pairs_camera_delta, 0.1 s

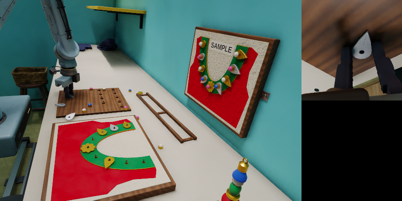R -369 -36 887, -9 90 42, -14 40 -90, 26. Base. Camera 385, 8 -91 -41

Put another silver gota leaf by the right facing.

position x=+1 y=-5 z=-2 grip=-10
